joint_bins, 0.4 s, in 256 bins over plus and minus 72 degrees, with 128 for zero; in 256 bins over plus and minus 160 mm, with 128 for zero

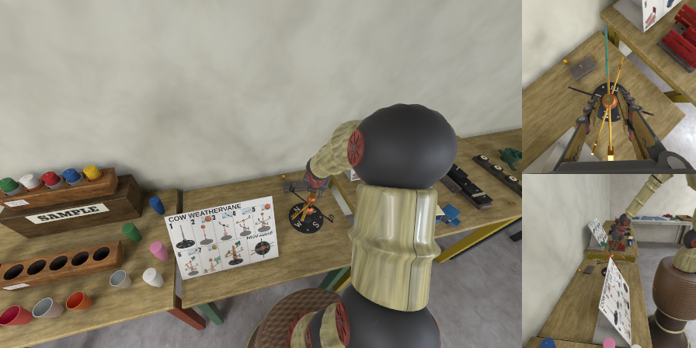R joints 23 0 33 111 -36 15 -123, 518 -250 1001, 30 -29 -91, -72 -70 -1, 36. Torso joints 250. Base. Camera 51 163 1741, 64 -23 -74, -33 -94 0

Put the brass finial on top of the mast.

125 123 119 133 139 139 123 70 128 128 128 128
